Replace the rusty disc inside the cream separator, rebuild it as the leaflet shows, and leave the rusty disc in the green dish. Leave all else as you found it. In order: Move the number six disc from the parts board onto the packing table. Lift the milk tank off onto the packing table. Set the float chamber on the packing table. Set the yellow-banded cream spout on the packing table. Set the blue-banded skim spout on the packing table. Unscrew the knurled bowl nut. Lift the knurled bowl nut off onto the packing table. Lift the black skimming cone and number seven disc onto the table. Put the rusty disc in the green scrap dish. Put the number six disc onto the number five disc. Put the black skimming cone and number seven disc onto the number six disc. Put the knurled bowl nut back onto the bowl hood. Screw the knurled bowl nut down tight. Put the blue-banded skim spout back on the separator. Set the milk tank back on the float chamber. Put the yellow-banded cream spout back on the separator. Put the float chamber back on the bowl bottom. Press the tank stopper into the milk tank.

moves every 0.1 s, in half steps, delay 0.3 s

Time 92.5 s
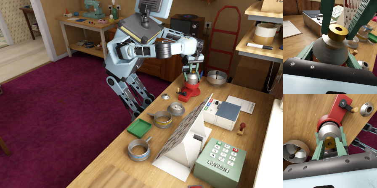C536 R589685579500600500402500481033e527622533 L591701573510533406401500490085e596668700

R500500500502392501500
R500500500502394501500e502512496
R500500500502394501500
R499500502500392500500e501506498
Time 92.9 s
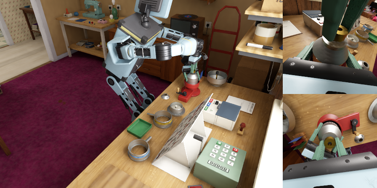C536 R589685580501600500447500416033e527625533 L591701573510533406401500490085e596668700

R499500502501392503500
R498500499501392503500
R498500499502392501500e501506498
R498500499502394501500
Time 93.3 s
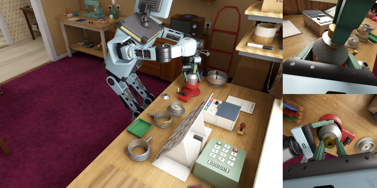C536 R589685580501600500524500403033e527627532 L591701573510533406401500490085e596669700

R500500500501394503500
R500498500501392503500e502508501
R500498500501392503500
R498498499499394502500e500502500
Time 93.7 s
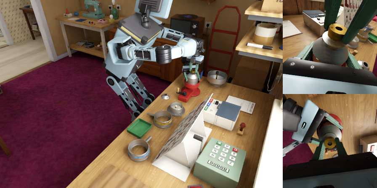C536 R589685580501600500586499450033e527629532 L591701573510533406401500490085e596668700

R498496499499394502500
R500496500499392502500
R500494500499392502500e503502503
R500494500499394502500
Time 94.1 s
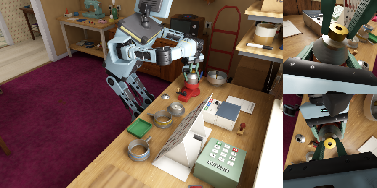C536 R589685580501600500596499528033e528631532 L591701573510533406401500490085e596669700

R500494500502392501500
R500498500502392501500e502500501
R500500500500400500500
R500498500500438500500
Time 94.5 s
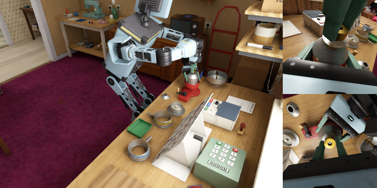C536 R589684580500600500547500588033e528632532 L591701573510533406401500490085e596668700

R500498500500478500500
hold
hold
R497484497
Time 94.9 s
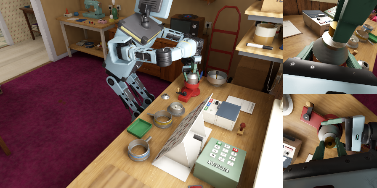C536 R589684580500600500482500598033e528633532 L591701573510533406401500490085e596669700

R490472489502504501500
R469476471500508500500
R449492452500510500500
R433510438502512501500e435502433
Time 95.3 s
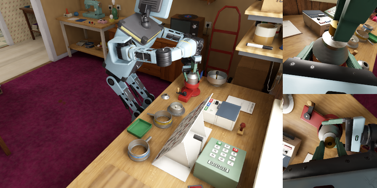C536 R589683579500600500480500598033e528632531 L591701573510533406401500490085e596669700

R426524433501514503500 L500508500
R424532433499516502500 L500502500
R424538433499514502500 L498494499500500500500
R426542433500514500500 L498480499
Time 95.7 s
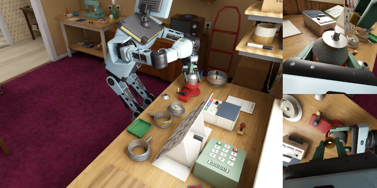C536 R579680570501600500487500599033e518631521 L591701573510533406401500490085e596668700

R428544434500514500500e415518455 L498462499
R429546437499514502500 L500446500
R429548437501514503500 L499432502e515438500
R431554438500514500500 L502418501
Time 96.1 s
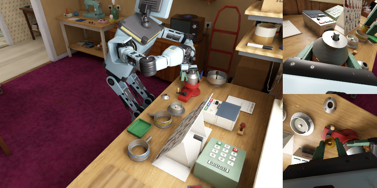C536 R563688555501600500498500600033e501636508 L590699573510534406401500490085e596667700

R432556440500514500500 L499412502
R433558443500514500500 L500412511
R435562444500514500500 L497420527
R440568446500514500500 L494442559
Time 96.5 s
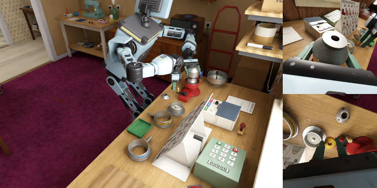C536 R548699541500600500509500600033e481641500 L591685573510533406401500490085e599655700

R445572450500514500500 L492468590e484466587
R456572461499514502500 L492488605e476480607
R470568474499512502500 L490498609e465490611
R484554487 L490504609e456494614
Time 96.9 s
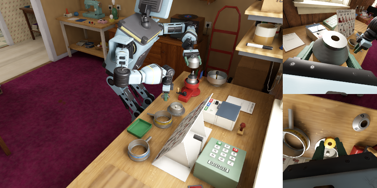C536 R534713528500600500520499598033e463646498 L590669580510533406401500490085e600641706

R495536496499502497512 L489510606e446498610
R500516500 L489534596e445514598
L490560579e450532576
L495584548
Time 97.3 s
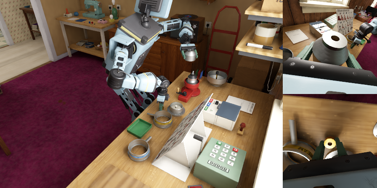C536 R527728522499600500528500596033e457650498 L588667603510533406401500490085e592638730

L498590519
L500574504
L499550502
L499524502
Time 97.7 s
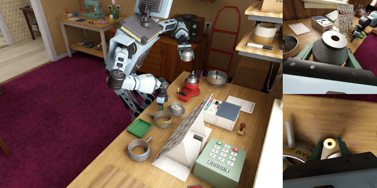C536 R527730522501600500528500596045e457651498 L586679620510533406401500490085e582645747

hold
hold
hold
R500480500500502500500
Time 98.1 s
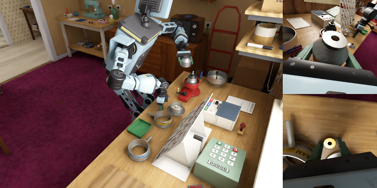C536 R527730522501600500528500596045e457651498 L586691621509533406401500490085e581654747

R503454503500504500538e498480499
R516432513500508500500
R531422529499514502500
R545422541499516502500
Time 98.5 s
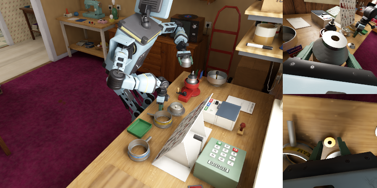C536 R527727522501600500529500596045e456650498 L586691621510534406401500490085e581654747

R554428547500516500500
R559434551502518501500
R561438555502518501500e583476510
R564442558500516500500e586472513
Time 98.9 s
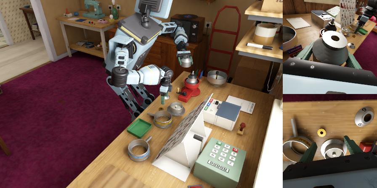C536 R534710529500600500538500592083e462646498 L586691621510534406401500490085e581653747

R566446559500516500500
R566450559500518500500
R568450560498518499500
R569456562500516500500
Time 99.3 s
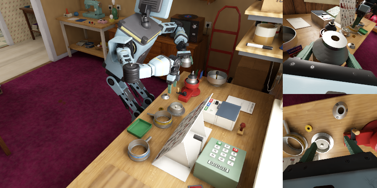C536 R548697541500600500550500587083e479641500 L586691621509534406401500490085e581653747

R571458563500516500500e585476545 L500500500
R571462563500518500500e579472549
R573466564501518498500e577474555
R574474567500516500500
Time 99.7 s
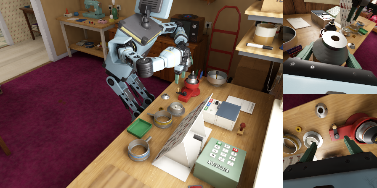C536 R563687555500600500561500579083e499636507 L586691621510534406401500490085e581654747

R574480567498516499500
R569496562499516497500
R558514553501514498500
R538526534501510498500
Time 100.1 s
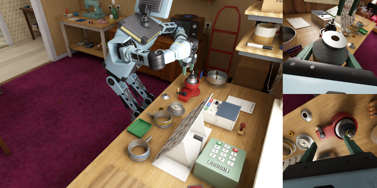C536 R578680569499600500571500571083e516631519 L586691620510534406401500490085e581654747

R518530514501506498500e516506518
R506520502e503500503
Re502502501
R500500500500500500500
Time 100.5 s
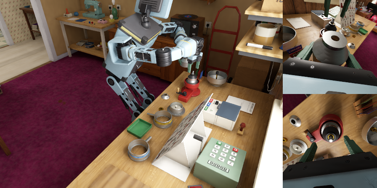C536 R589683579500600500577500564083e528632531 L586691621510534406401500490085e581654747

R500500500
R500504500
R499518502
R501534503
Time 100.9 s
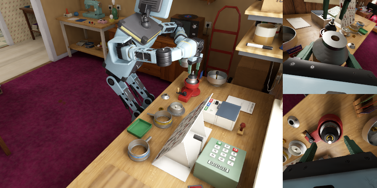C536 R589685579500600500577500563083e528633532 L586691621510534406401500490085e581653747

R501538503
R500536500
R500534500
R500532500
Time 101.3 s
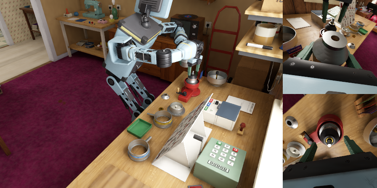C536 R590690580500600500577500563083e528635532 L586691621510534406401500490085e581653747

R500524500
R500516500
hold
R500502500
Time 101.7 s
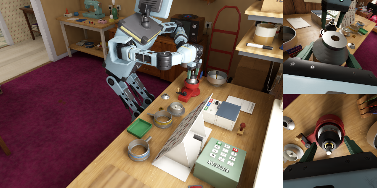C536 R590697580500600500577500563083e529639532 L586691621510534406401500490085e581653747

R500500500500500500473
hold
hold
hold
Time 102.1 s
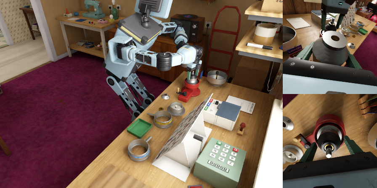C536 R590698580500600501577500563082e529640532 L586691621510534406401500490085e581653747

hold
hold
R500478500
R500452500
R500432500e497460501
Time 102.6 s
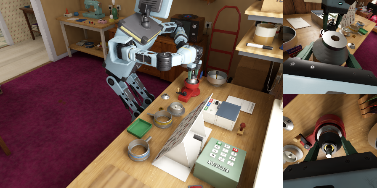C536 R590698580500600501577500563065e529640532 L586691621510534406401500490085e581653747

R496426498
R488432493
R475448483
R452476469
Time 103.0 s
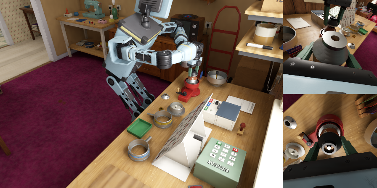C536 R590689580500600501577500563065e528635532 L586691621510534406401500490085e581653747

R432500456
R420522448e436508436
R418536447e429510437
R419546450
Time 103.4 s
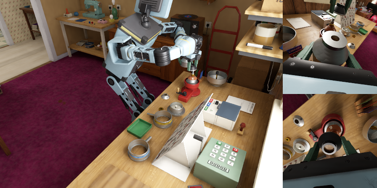C536 R584678576500600500577500563065e524630527 L586691621510533406401500490085e581653747

R423552452
R425556452
R427556453
R430560455
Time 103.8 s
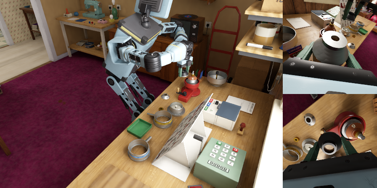C536 R567685565501600500577499563065e508633513 L586691621510534406401500490085e581653747

R432564456
R433568458
R435572459e425524481
R440576461e430520485
